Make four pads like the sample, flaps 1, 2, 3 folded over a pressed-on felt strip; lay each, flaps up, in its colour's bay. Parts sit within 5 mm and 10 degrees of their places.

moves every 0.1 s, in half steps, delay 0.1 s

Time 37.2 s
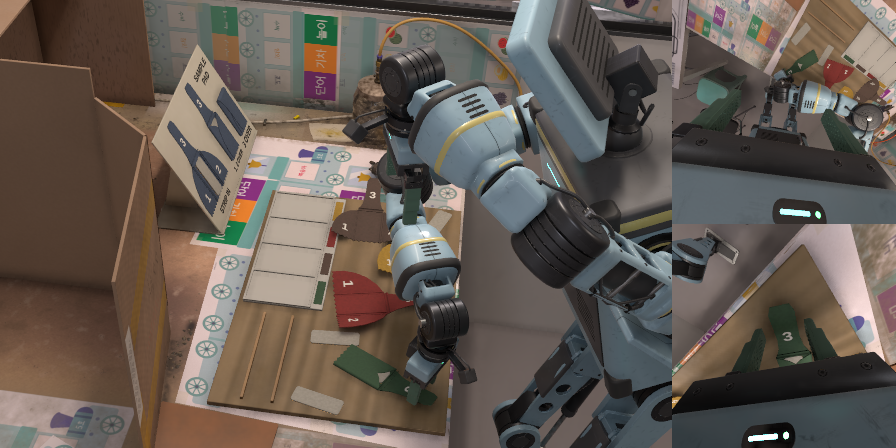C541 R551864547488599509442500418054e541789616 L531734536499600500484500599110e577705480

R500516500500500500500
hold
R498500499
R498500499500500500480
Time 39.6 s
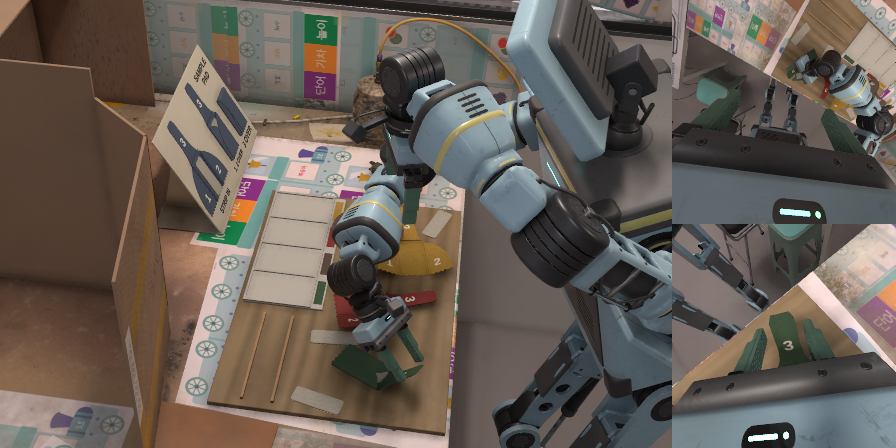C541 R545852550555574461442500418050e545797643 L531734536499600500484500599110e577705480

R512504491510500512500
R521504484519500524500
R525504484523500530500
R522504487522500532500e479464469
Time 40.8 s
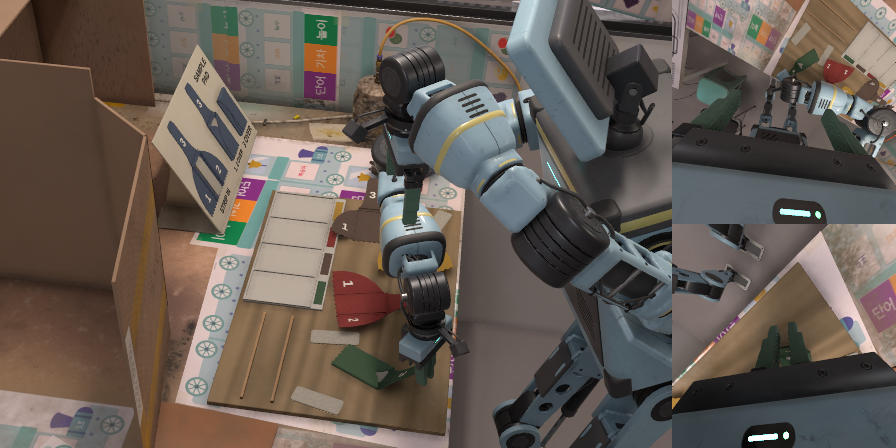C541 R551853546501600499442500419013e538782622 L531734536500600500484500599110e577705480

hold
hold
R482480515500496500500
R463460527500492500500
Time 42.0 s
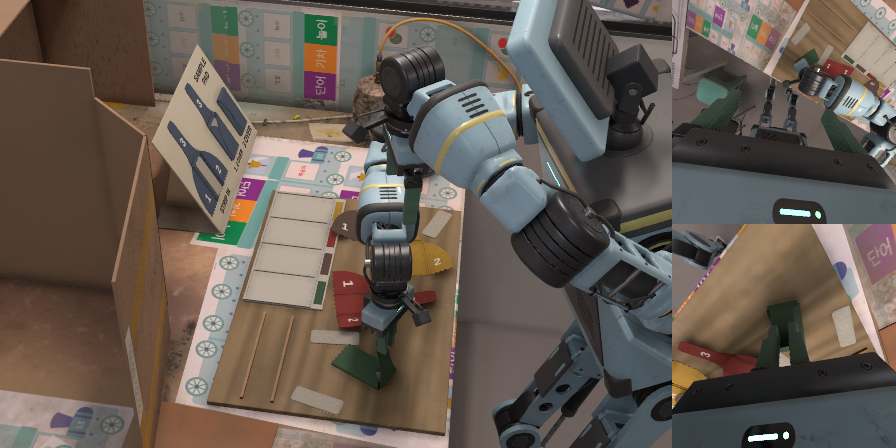C541 R531847560501600500445500416013e536776637 L531734536499600500484500599110e577705480

R457548529
R468554524499500502500
R476554519
R481550512
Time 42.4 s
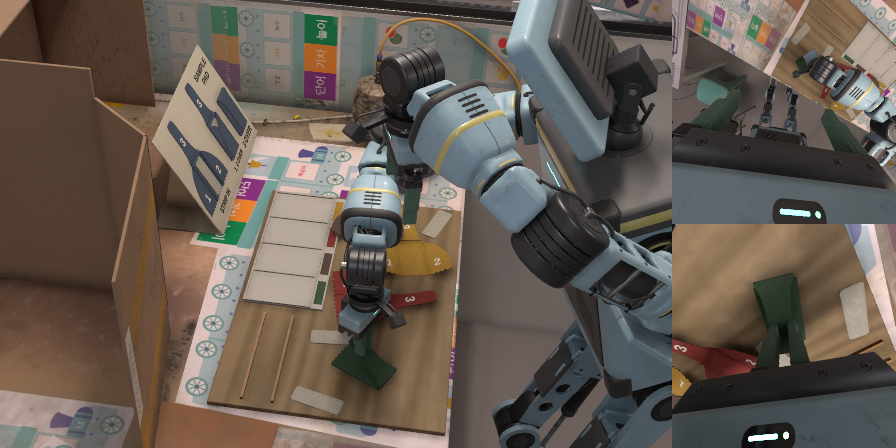C541 R522857566501600500445500417013e537780640 L531734536499600500484500599110e577705480

R490544505
R495534502
R503508499
R508484495500500500540
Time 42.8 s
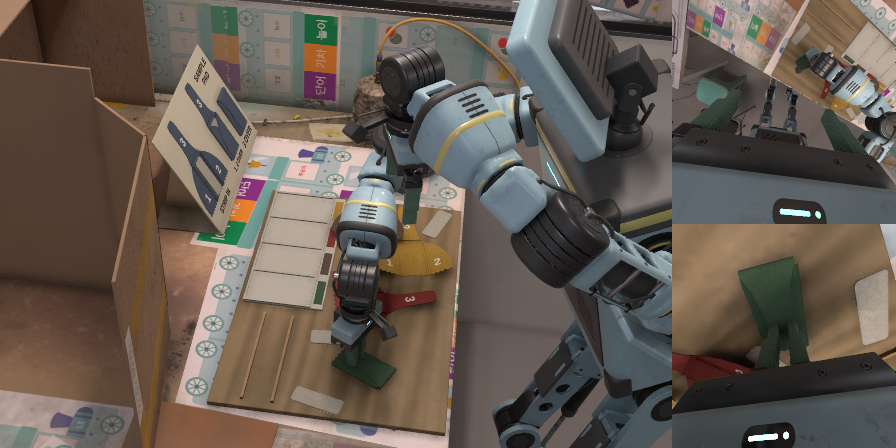C541 R519867568500600500445500416013e538785639 L531734536499600500484500599110e577705480

R512484491500500500540
R514492490500500500540
R511498493500500500540
R503498497500500500537
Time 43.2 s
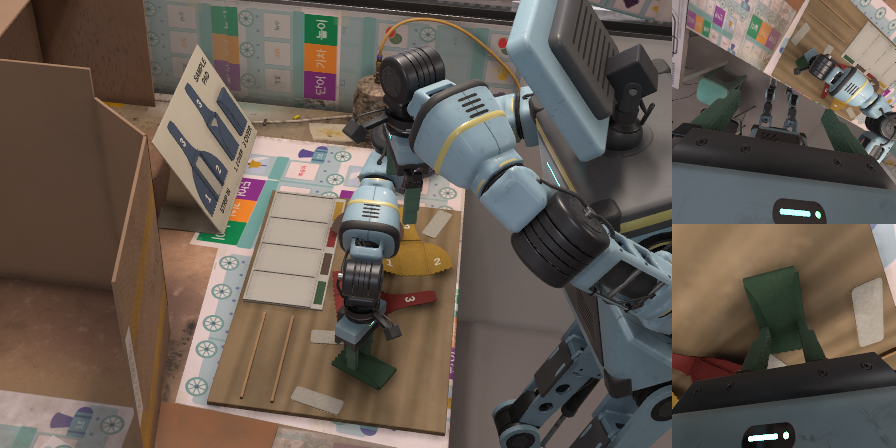C541 R521864567500600500445500416045e538784639 L531734536499600500484500599110e577705480

R500500500
hold
hold
hold
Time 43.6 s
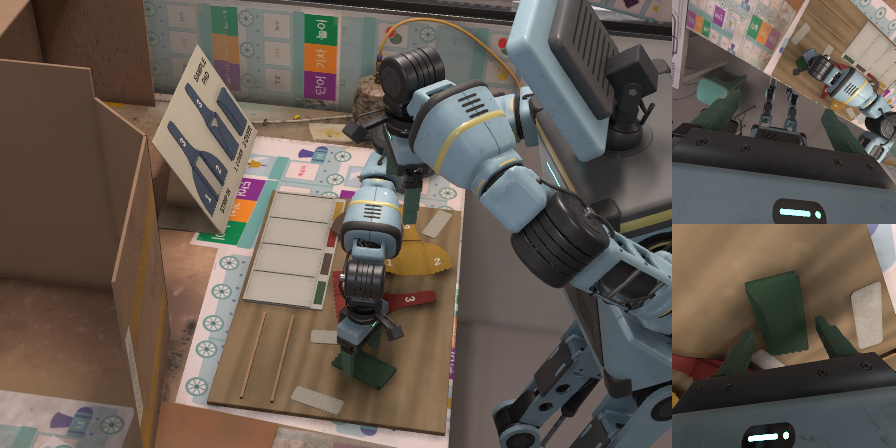C541 R522864566500600500445500416082e538784639 L531734536499600500484500599110e577705480

R501510503
R502522505502502501500
R503524503e501506496
R502518501500500500474e499502496
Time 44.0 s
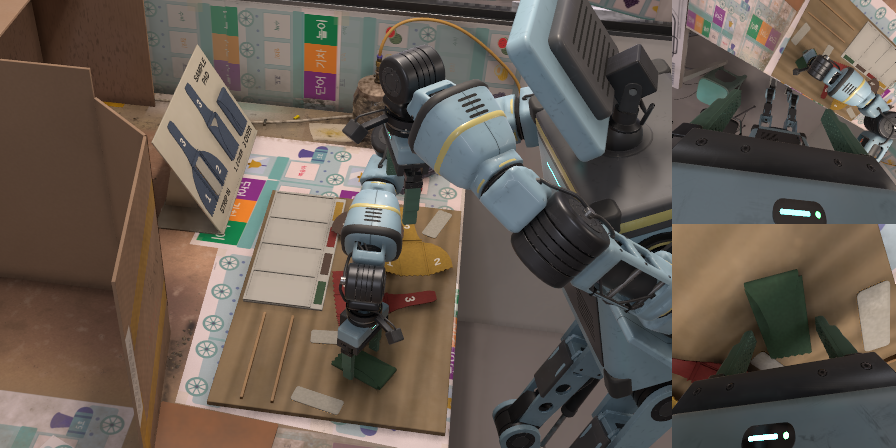C541 R522867567500600501444501417082e538785638 L531734536499600500484500599110e577705480

hold
R500502500
hold
R500496500
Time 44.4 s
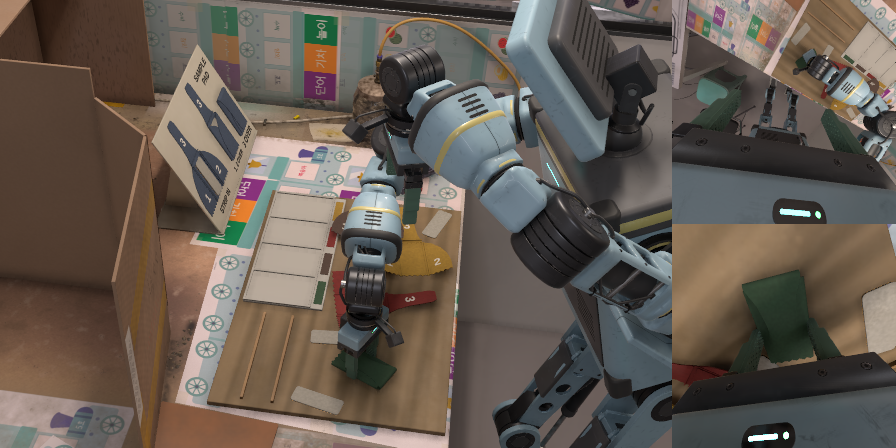C541 R522869567500600500445500417059e538785638 L531734536499600500484500599110e577705480

R500476500
R497456501500506500500
R493450508500528500500
R486458520500552500500
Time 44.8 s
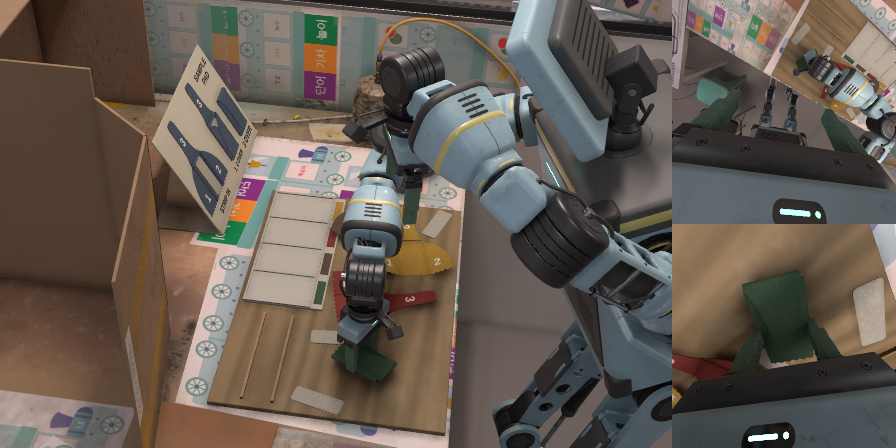C541 R522861568500600500437500422059e537782640 L531734536499600500484500599110e577705480

R478468532500564500500
R470476542501566498500
R466482547501568498500e504488536
R463486548500568500500
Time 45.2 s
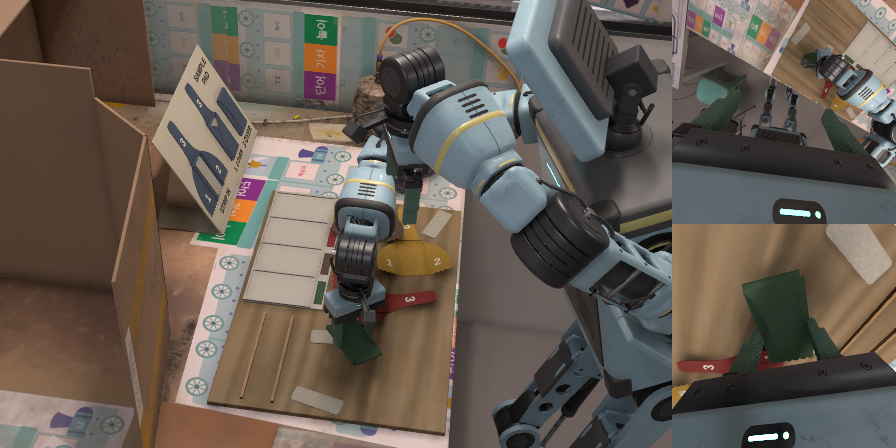C541 R515855576500600500408500461059e538780648 L531734536500600500484500599110e577705480

R461488549500566500500
R461492554500566500500
R460494556502566501500
R459496555502566501500
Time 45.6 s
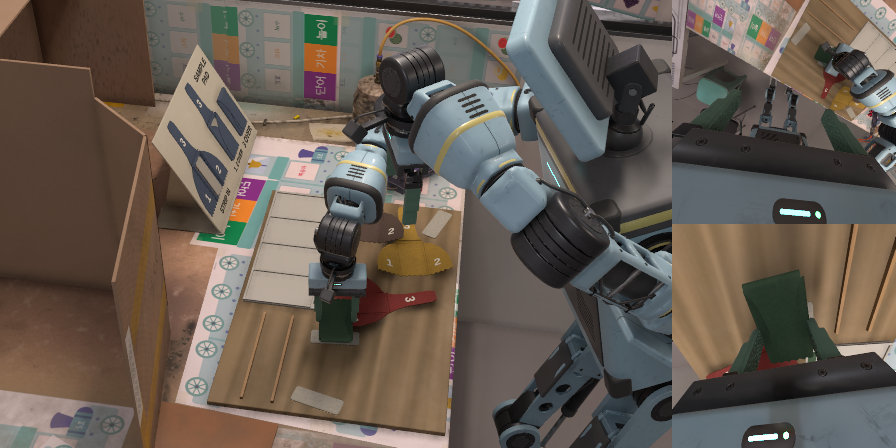C541 R508853586500600500400500505059e540779654 L531734536500600500484500599110e577705480

R459498553500566500500e507496526
R459498555500568500500e508494524
R459500555500568500500e509498522
R460502556500566500500e508500520
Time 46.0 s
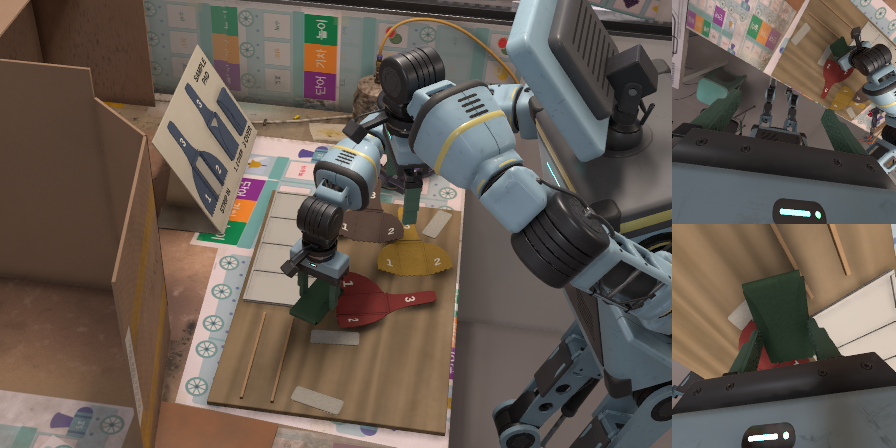C541 R499853598500600500416500554059e541779660 L531734536499600500484500599110e577705480

R461506554500566500500
R459506553500566500500
R462510552500568500500
R464512551500568500500
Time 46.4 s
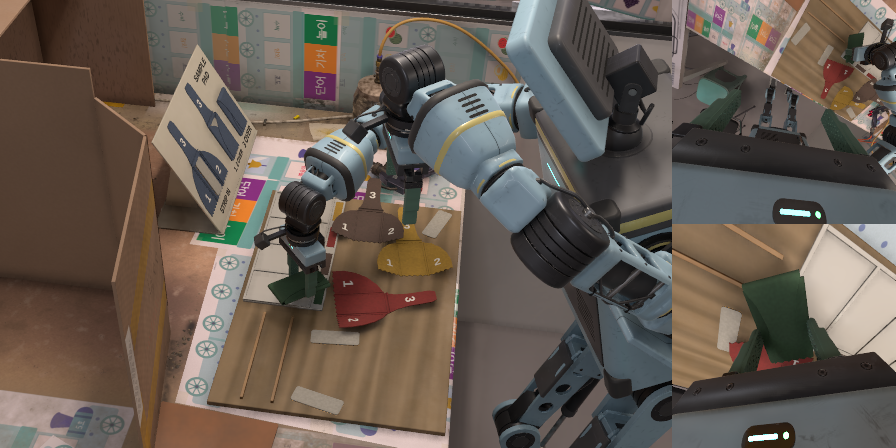C541 R490854610500600500452500588059e543779663 L531734536499600500484500599110e577705480

R466514545502566501500
R471518538502564501500e501504496
R481524527499554502500
R488524515499540502500
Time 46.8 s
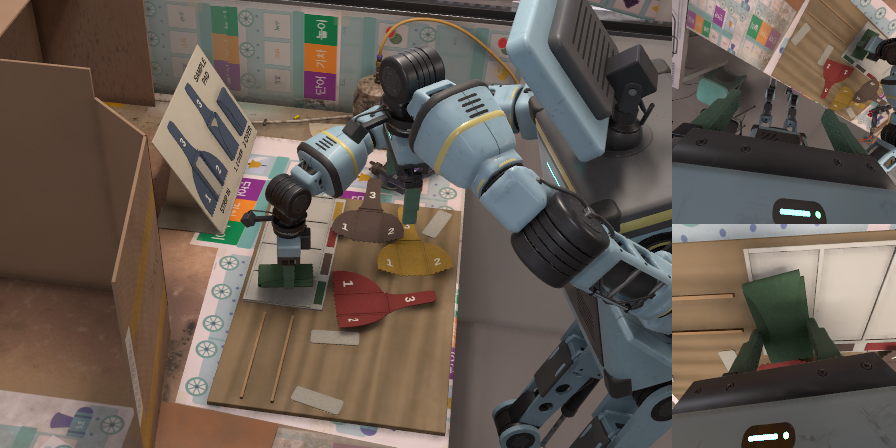C541 R483858619500600501500499600059e544781663 L531734536499600500484500599110e577705480

R496518505500522500500
hold
R500500500
hold
R500502500
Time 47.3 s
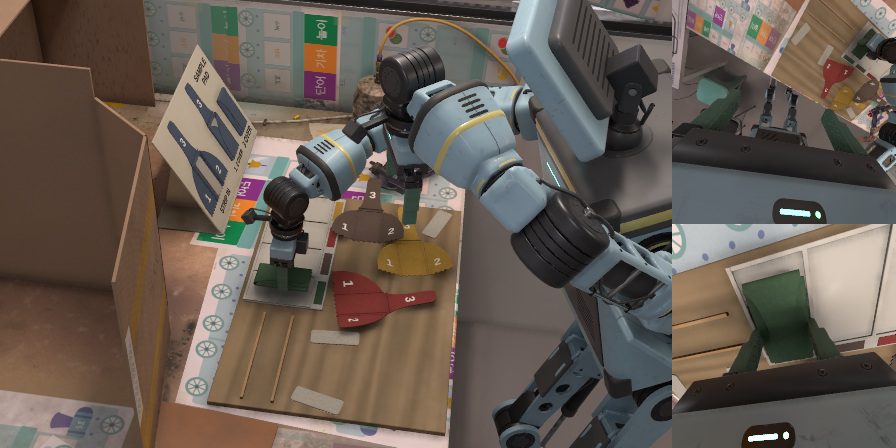C541 R482861620500600500514500599059e544783663 L531734536499600500484500599110e577705480

R492514497
R486526497500498500500
R490528498
R496522499
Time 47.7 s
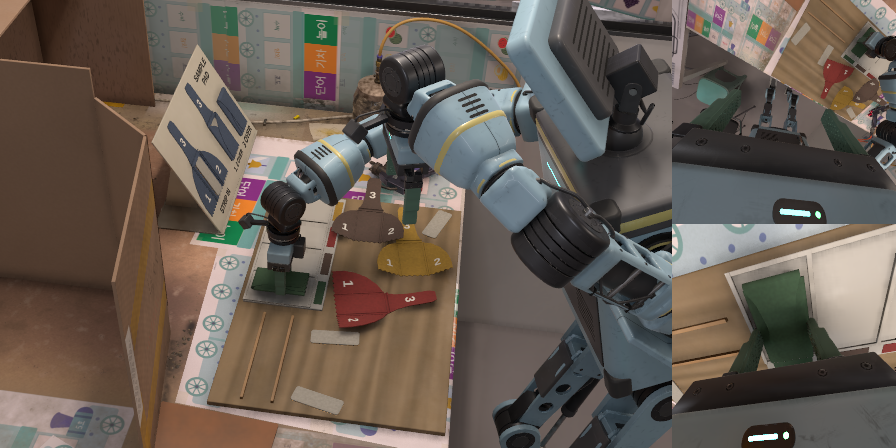C541 R481865620500600500513500599059e543785659 L531734536500600500484500599110e577705480

R499512502
hold
hold
hold
R501500498500500500510
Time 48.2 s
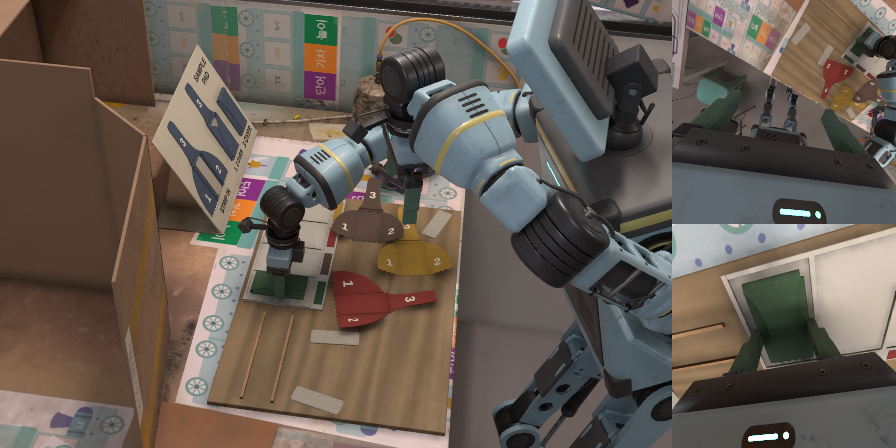C541 R481867620500600500513500599059e543786658 L531734536499600500484500599110e577705480

R500500500500500500506
hold
hold
R500494500
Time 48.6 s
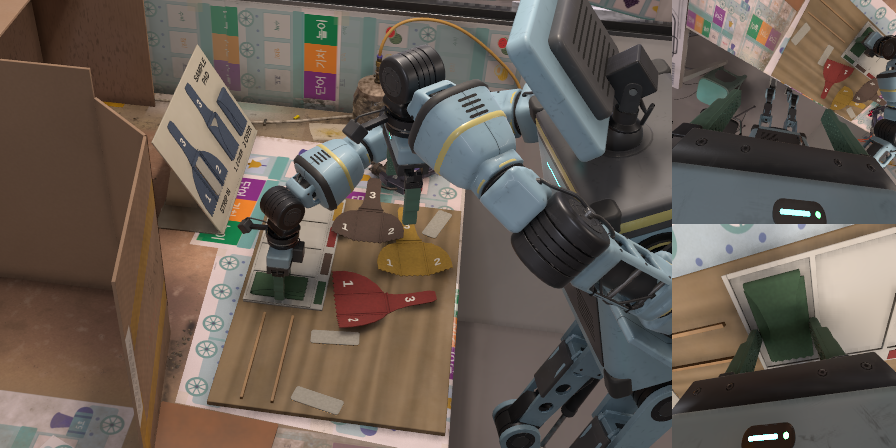C541 R481867620500600500513500599065e543786658 L531734536499600500484500599110e577705480

R500480500
R501470492500484500500
R505470481500460500500
R508474467500442500500e491482495
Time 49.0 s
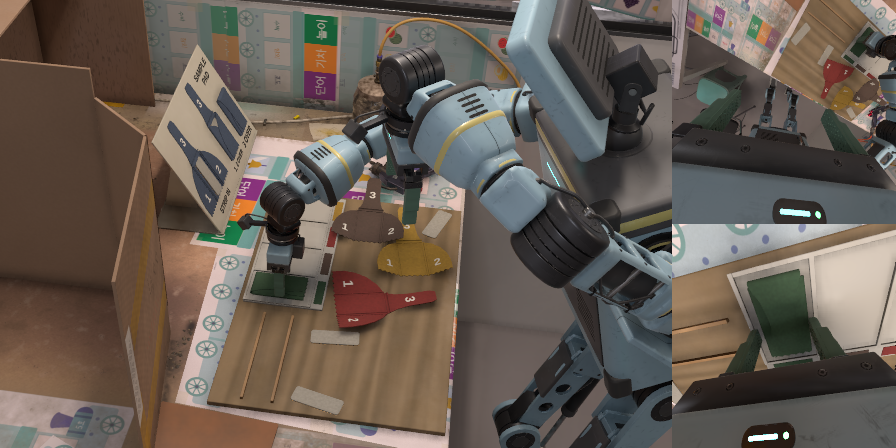C541 R481863619500600500508500600065e543784659 L531734536499600500484500599110e577705480

R510478455500434500500
R514484443500434500500
R516488438500434500500
R516490433500432500500
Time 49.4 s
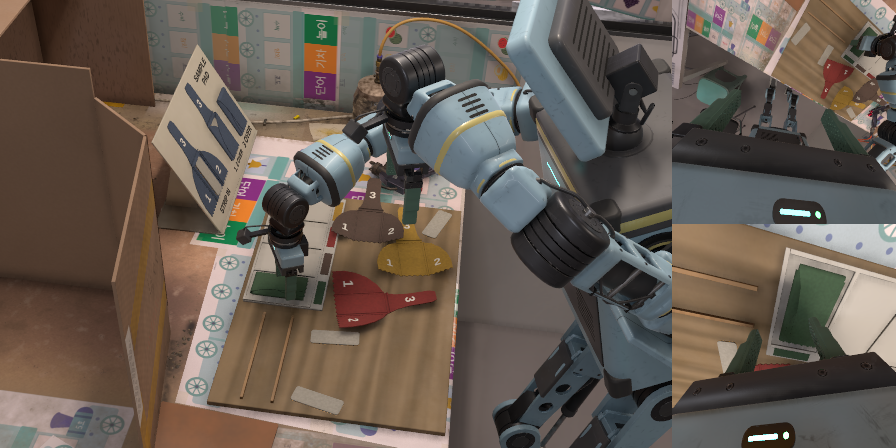C541 R484858608500600500457500590065e541782656 L531734536500600500484500599110e577705480

R517492432500432500500
R517494430500434500500e487492459
R517496430500434500500e486492457
R517496430500434500500e489496454
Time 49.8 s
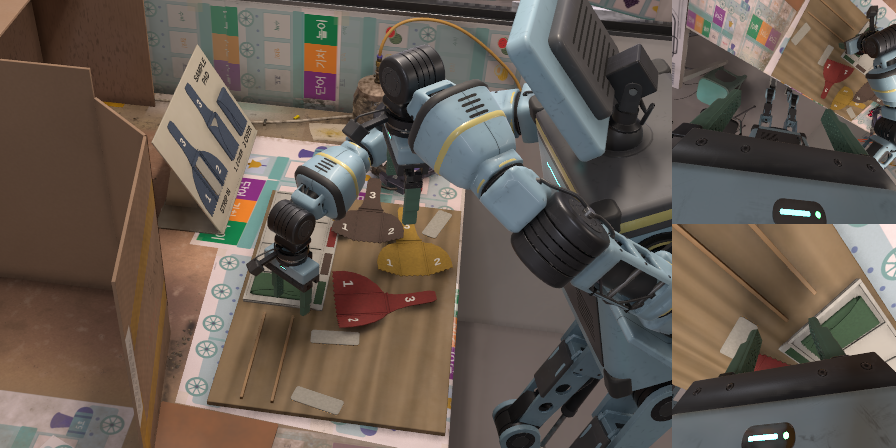C541 R487857595500600500422500562065e539781650 L531734536499600500484500599110e577705480

R520502428500434500500
R516498427499432502500
R518502428500432500500
R517504430500432500500
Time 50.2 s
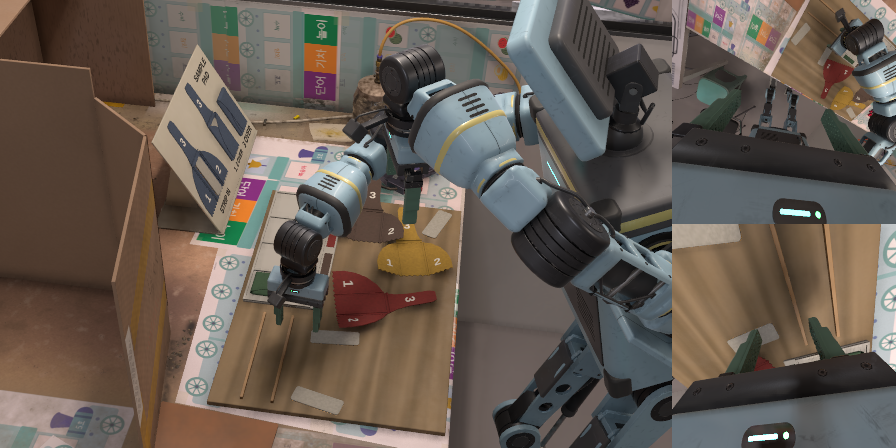C541 R491856577500600500400500510065e537781636 L531734536500600500484500599110e577705480

R517504430499432502500
R517506430499434502500e500498441
R517508432502434501500e503498435
R514510433502432501500e509504435
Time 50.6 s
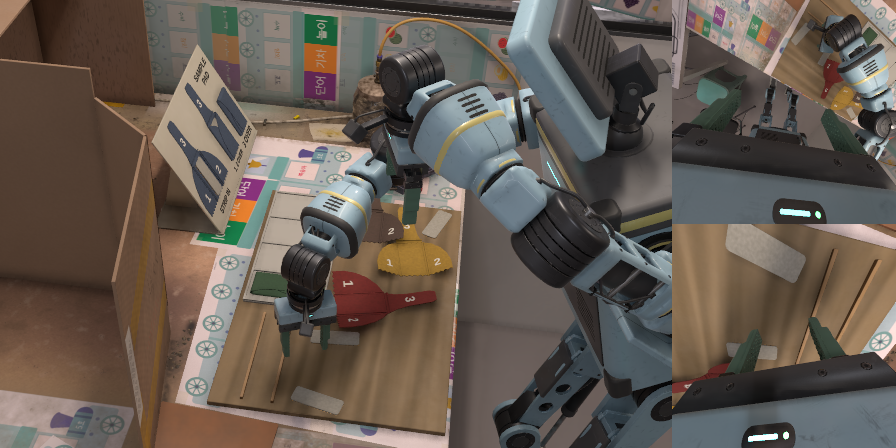C541 R495857562500600500408500460065e537782623 L531734536499600500484500599110e577705480

R514512437499432502500e511508440
R512514443499434502500e514506443
R512520451499434502500e517510442
R509530463500442500500e518516451
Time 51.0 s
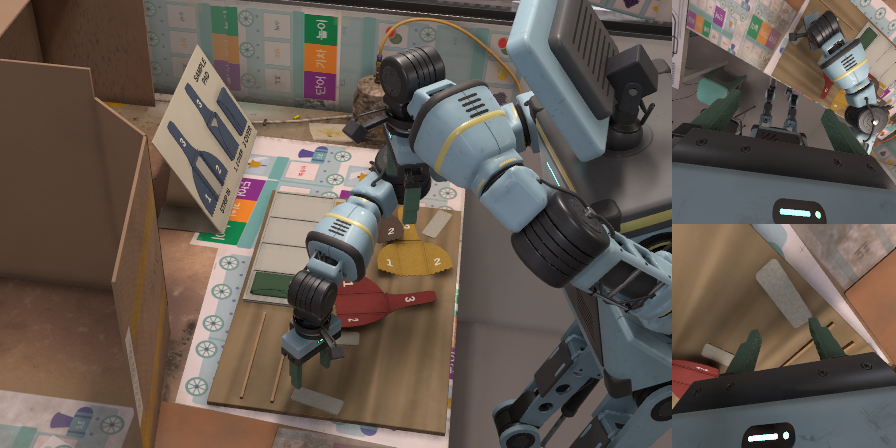C541 R499860549500600500440500420065e541784609 L531734536499600500484500599110e577705480

R503534480500458500500e517518464
R501538492500476500500e515520476
R498530499499490502500e513516483
R500522500
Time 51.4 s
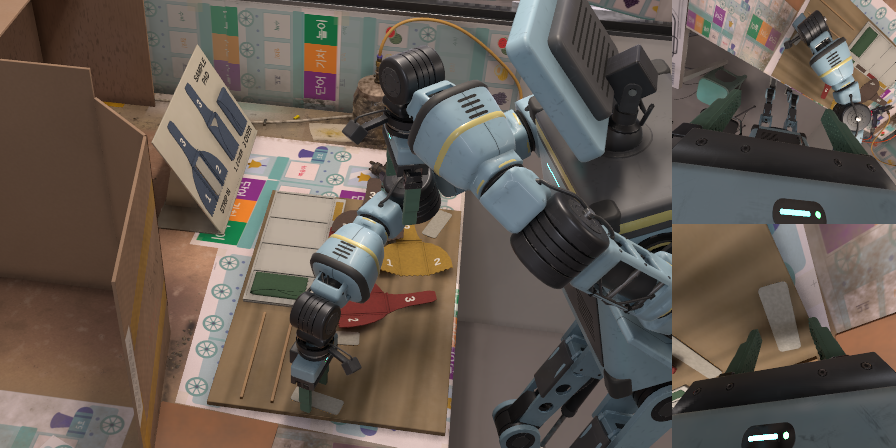C541 R500868545501600500463501407065e544787603 L531734536499600500484500599110e577705480

hold
hold
hold
hold
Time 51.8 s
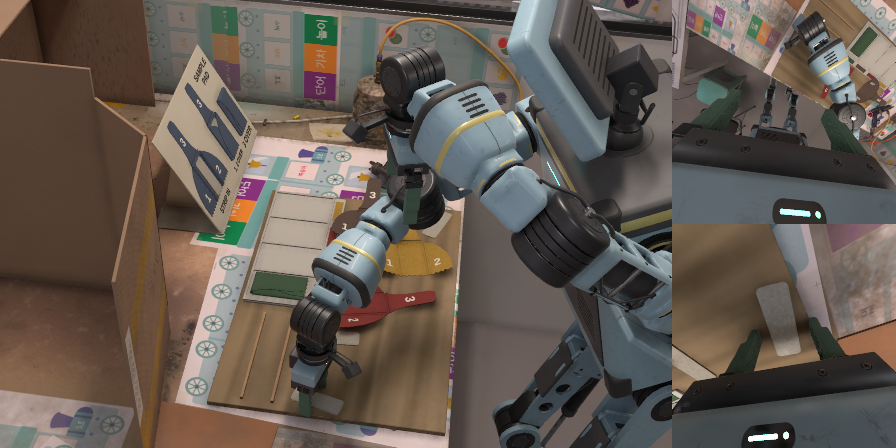C541 R500869545500600500464500407065e545788602 L531734536500600500484500599110e577705480

R502504501500500500466
hold
hold
hold
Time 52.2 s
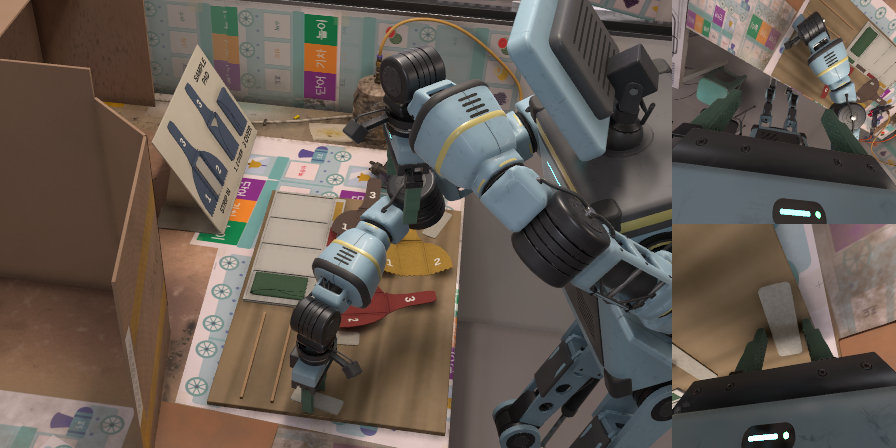C541 R500869545500600501464501407035e545788602 L531734536499600500484500599110e577705480

R499502497
hold
R499490497
R499470497
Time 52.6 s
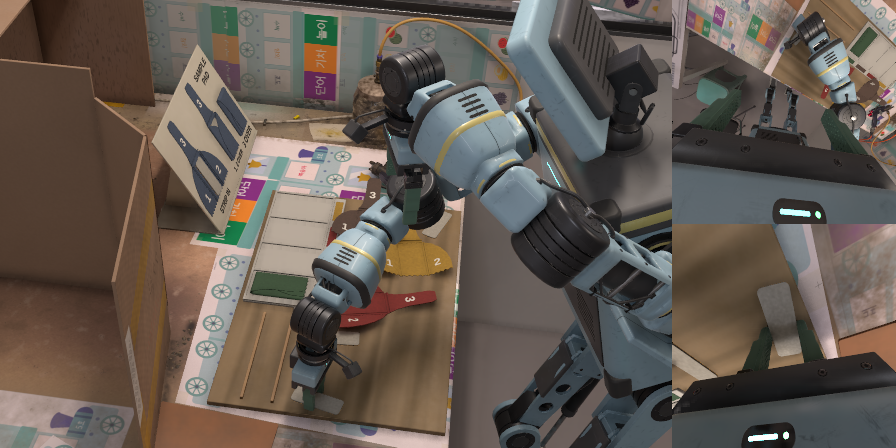C541 R500869545500600500464500407035e544788603 L531734536500600500484500599110e577705480

R503450514498496499500
R513440539499488497500
R523448564501484498500
R529462583501482498500e473470614
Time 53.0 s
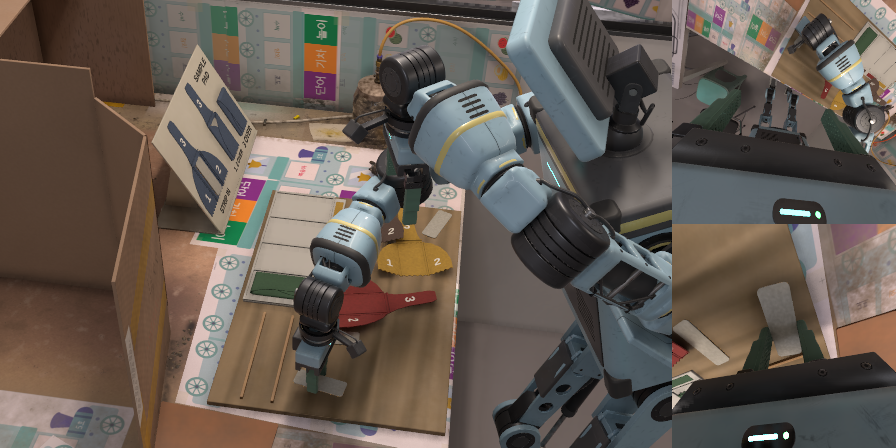C541 R502857552500600500471500404035e538782619 L531734536499600500484500599110e577705480

R534478593501482498500e485474616
R536486598501482498500e497480612
R535490596501482498500e506484605
R534498598501482498500e513488603
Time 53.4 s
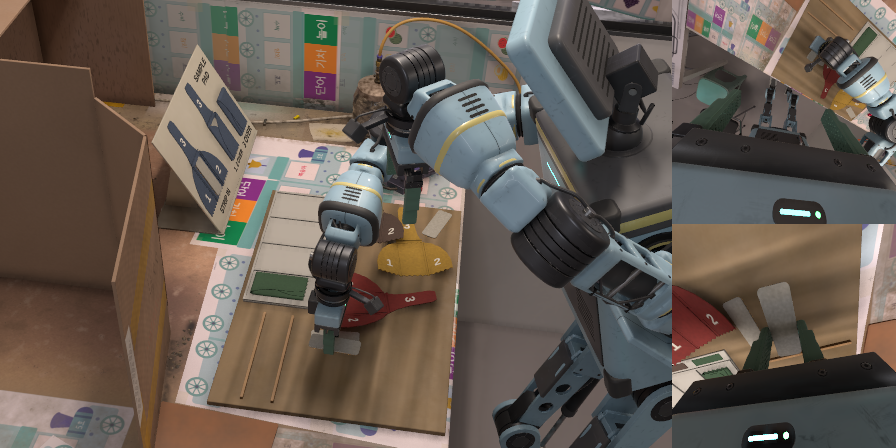C541 R508853570499600500483500401035e536778637 L531734536499600500484500599110e577705480

R534502598501482498500e519490599
R533502597501482498500e527488595
R533508595501482498500e532490588
R534514593500482500500
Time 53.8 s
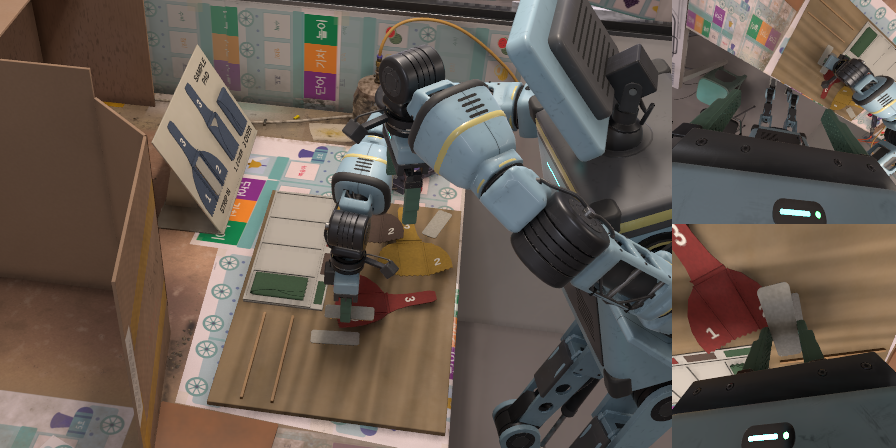C541 R515854591500600500496500400035e540775659 L531734536499600500484500599110e577705480

R530520586500482500500
R524524573500482500500
R516528549500486500500
R508530524501492498500
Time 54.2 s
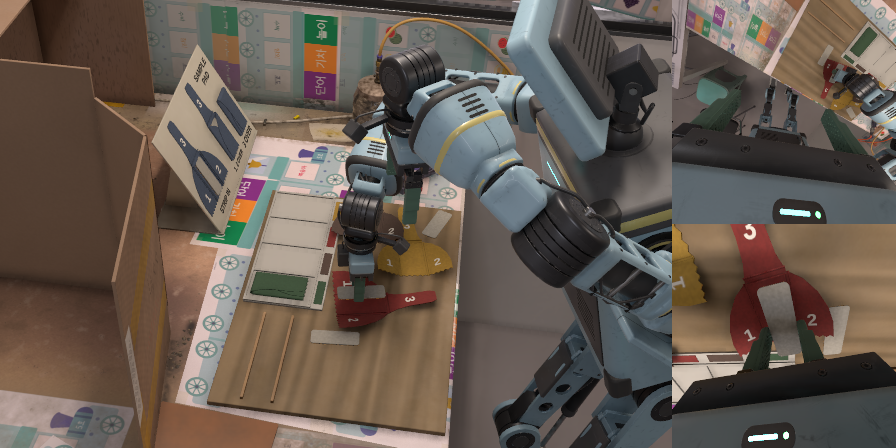C541 R520858609500600500510500400035e548775675 L531734536499600500484500599110e577705480

R503524510
R502512501500498500500
hold
hold
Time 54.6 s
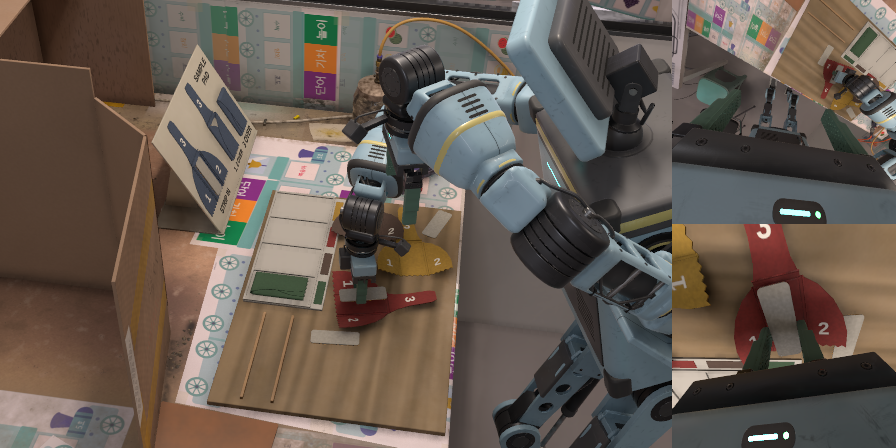C541 R521862611500600500513500401035e550776677 L531734536499600500484500599110e577705480

R496514499500502500500
R492528497
R494530498
R498524499
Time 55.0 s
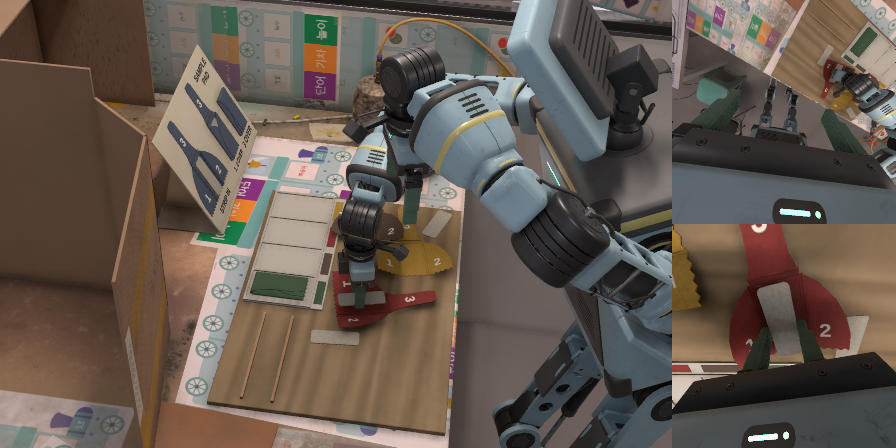C541 R520866610500600500512500401035e549778675 L531734536499600500484500599110e577705480

hold
hold
R498500499
hold
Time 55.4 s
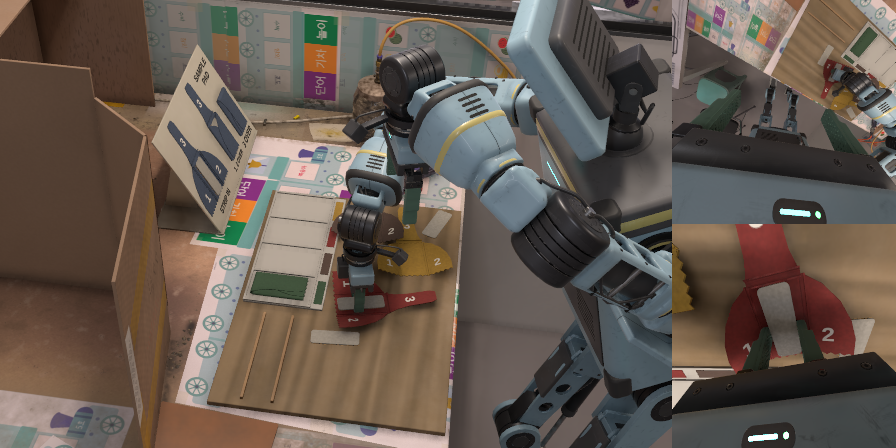C541 R520868610500600500512500401035e549780674 L531734536499600500484500599110e577705480

R500500500500500500510
R500500500500500500504
R500498500
R500490500
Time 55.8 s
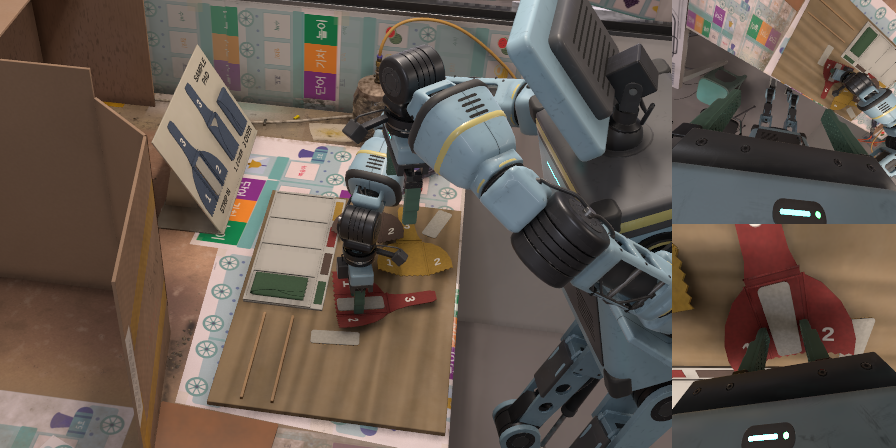C541 R520869610500600500512500401039e549780674 L531734536499600500484500599110e577705480

R500482500500500500479
R500486500
R500494500
hold
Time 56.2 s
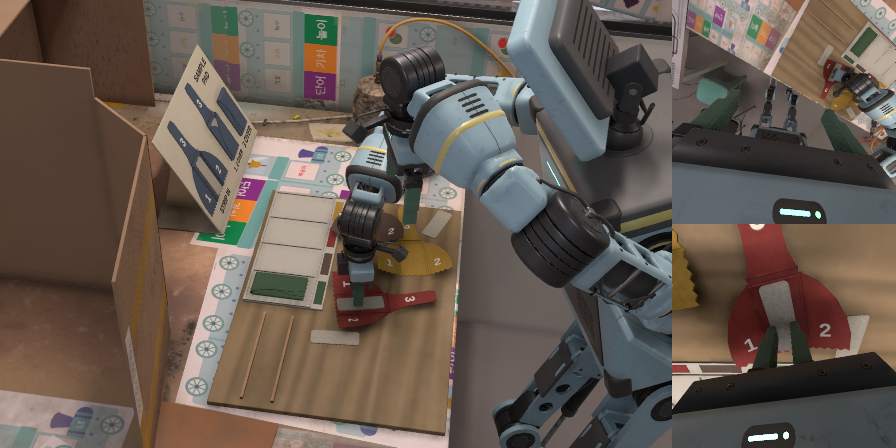C541 R520866610500600500512500401018e549778675 L531734536499600500484500599110e577705480

R500502500
R504508499
R509514499
R507522498
R503526499e496508492
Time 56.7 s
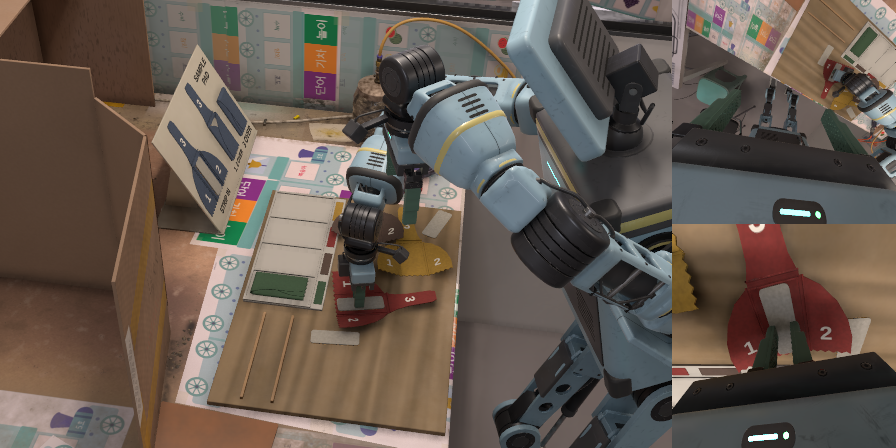C541 R521868610500600500512500401018e549780675 L531734536499600500484500599110e577705480

R502522501e496504494
R502520501
R502504501
R502488501
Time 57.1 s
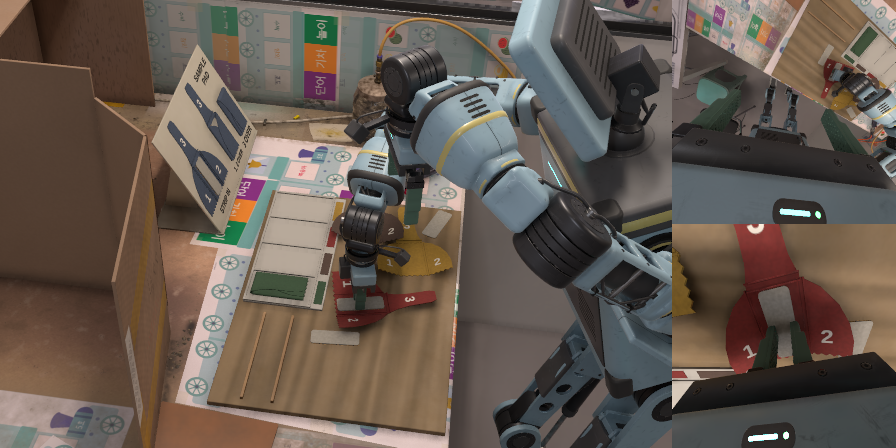C541 R521868610500600500512500401018e549779674 L532734536499600500484500599110e577705480

R496472505
R490462509499502502514
R486472516
R480482520500500500538
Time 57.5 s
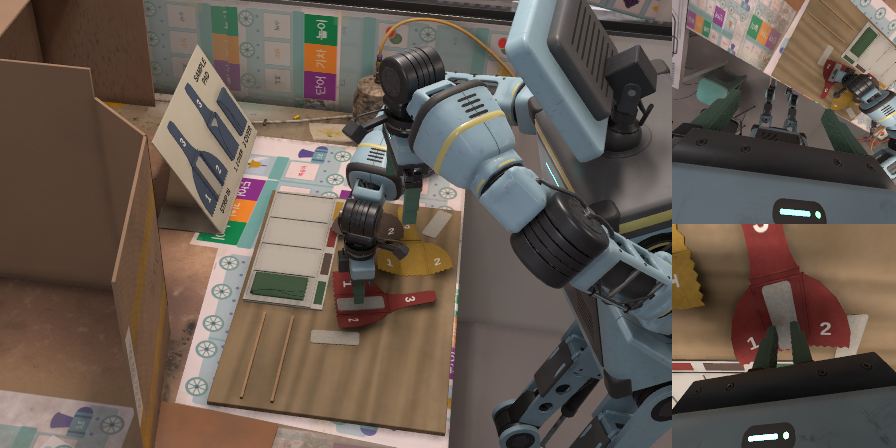C541 R520863611499600500511500401028e550776677 L532734536499600500484500599110e577705480

R477488521
R477492521502500501540
R480496520502500501540
R483498517500500500535
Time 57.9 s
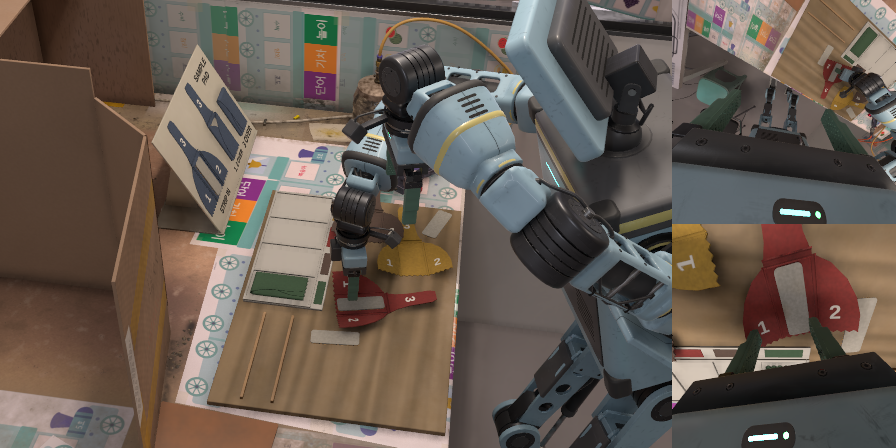C541 R516860616500600501512501401073e550775678 L531734536499600500484500599110e577705480

R490500511500500500500
hold
hold
hold
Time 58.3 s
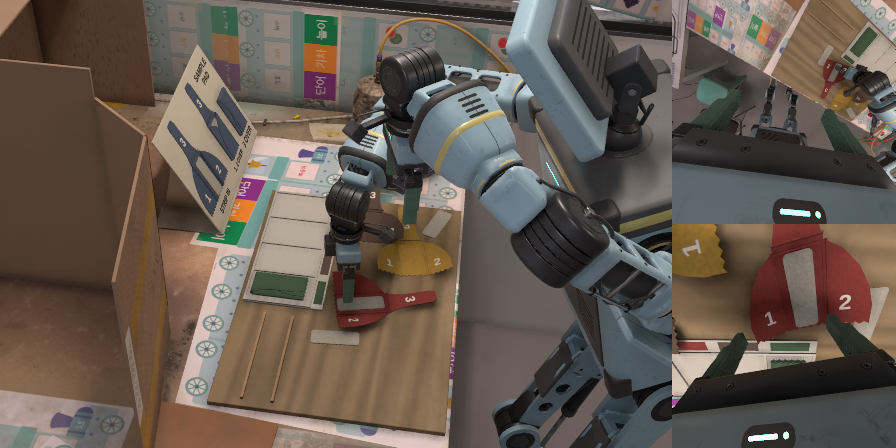C541 R513860618500600501512501401108e551774679 L531734536499600500484500599110e577705480

R500516500
R502534501
R502542501
R499538502
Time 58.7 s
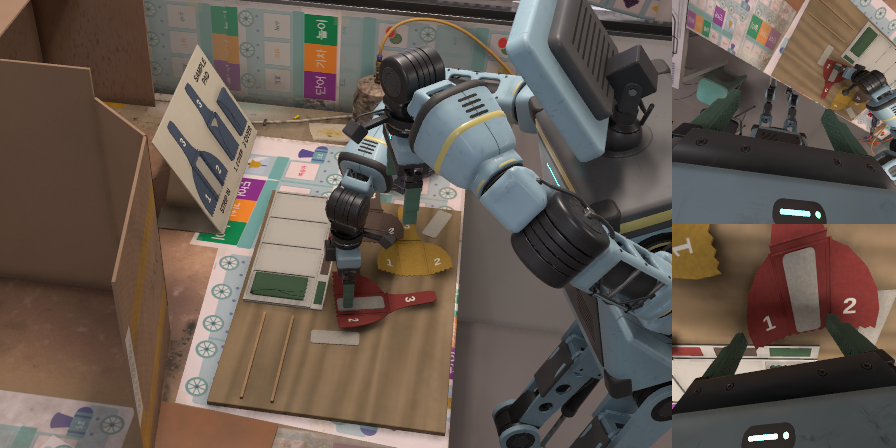C541 R513866618500600501512501401108e550777678 L531734536499600500484500599110e577705480

R499530502
R502522501
R501514498
R501514496503500499491
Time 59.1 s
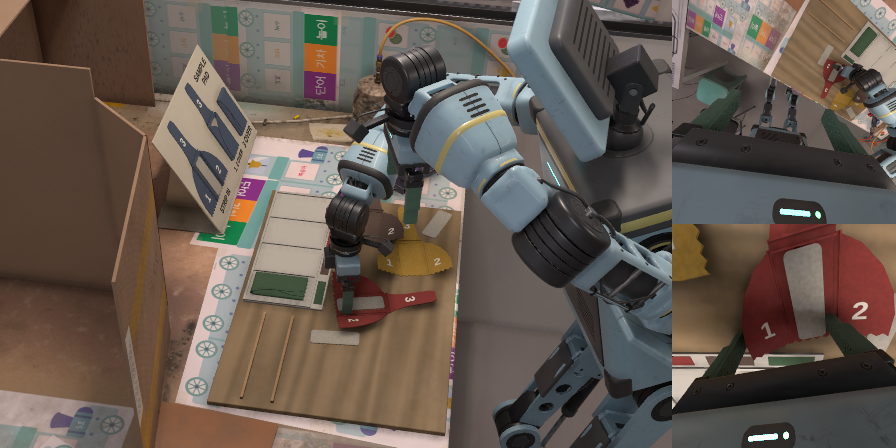C541 R513869618499600500512500401107e550779677 L532734536499600500484500599110e577705480

hold
R503514499
hold
R503512499504502499500
R503508499513500500500e487496478
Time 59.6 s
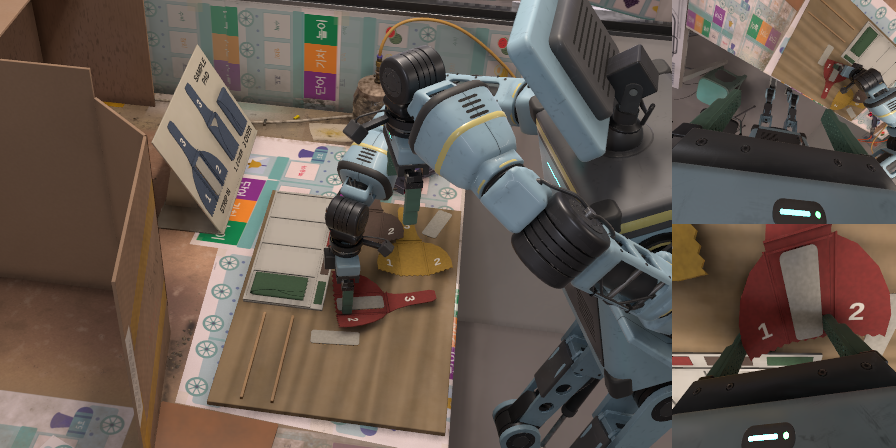C541 R513869618500600500512500401100e550779677 L532734536500600500484500599110e577705480

R503504497523500502500
R503502497527500501500
R504502495527500501496
R504500495529500502500
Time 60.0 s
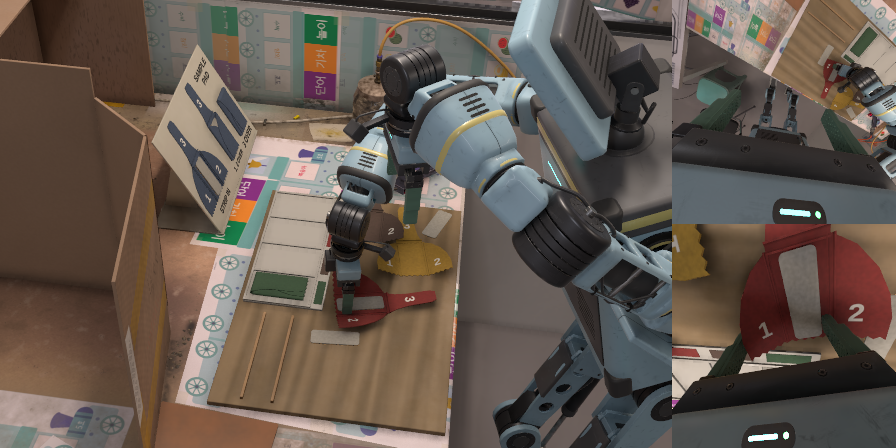C541 R513867617498599513511513402097e546777670 L531734536500600500484500599110e577705480

R504498495530500500495
R505496493530500500500
R504492495525500501494
R501494503506500500500
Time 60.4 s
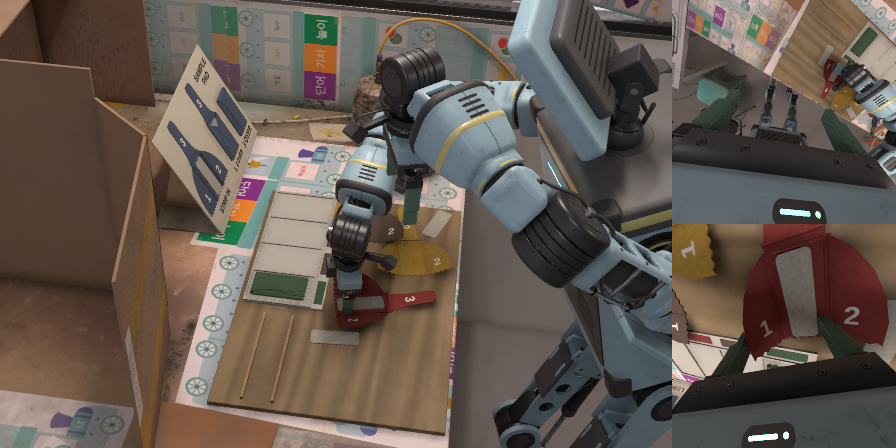C541 R513865615497595530511530405089e543777663 L531734536500600500484500599110e577705480

R500498513485500499491
R500514511475500497500
R501528503477500498491
R501520492496500501500
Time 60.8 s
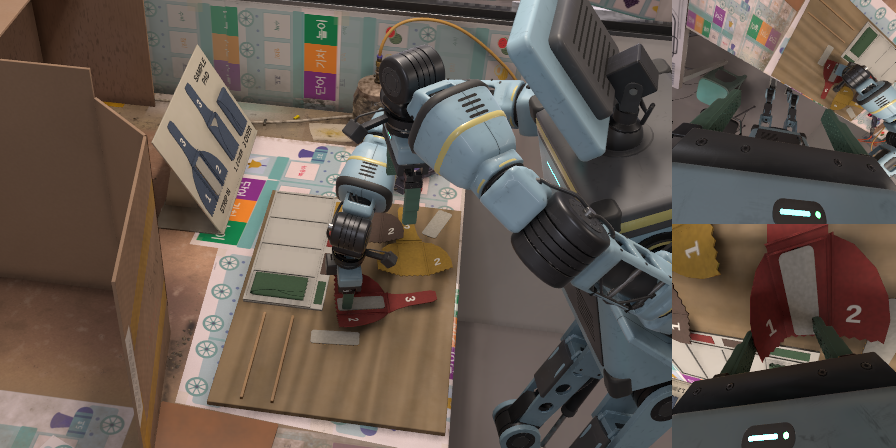C541 R513866616497597524511524404074e544777667 L531734536499600500484500599110e577705480

R503512486517500500484
R502512482530500500500
R503512486533500503483
R505512487531498503500e476510432
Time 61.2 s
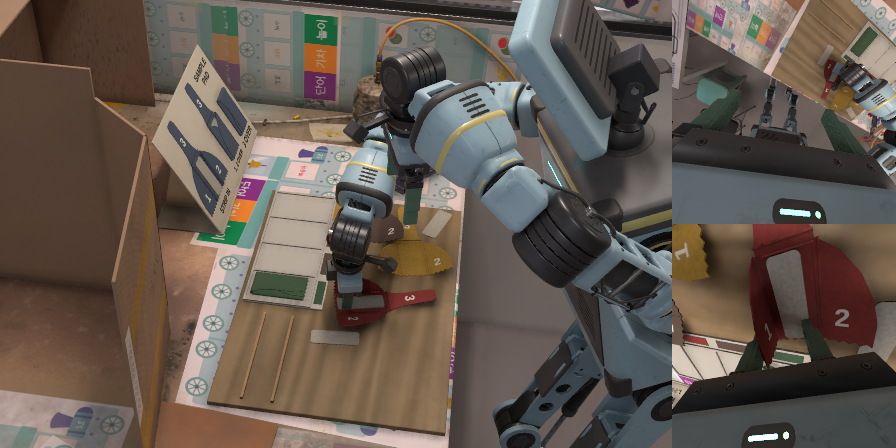C541 R514866613496595532511532406041e541779658 L532734535499600500484500599110e577705480

R504506495527500501492e482504444
R503504492503500499500
R503498492476500496500
R504500489463500495500
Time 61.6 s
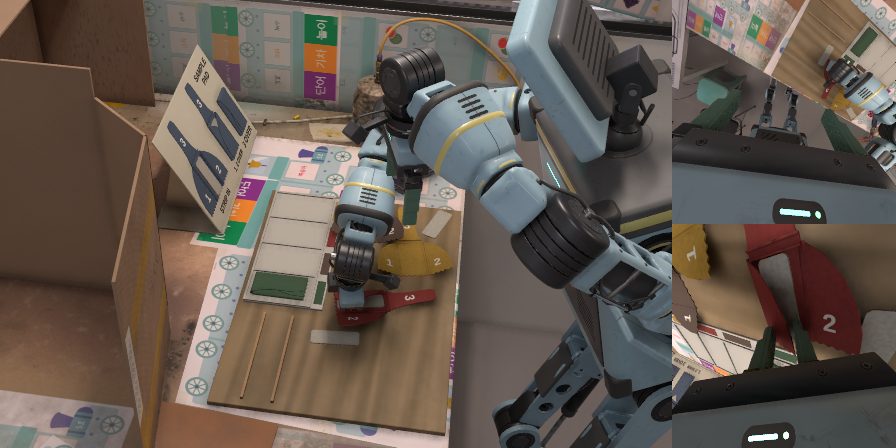C541 R514866611495592539510539409026e540779656 L531734535499600500484500599110e577705480

R501498485465500498510
R500484487477500498500
R500470494490500498500
R498466489492500499500
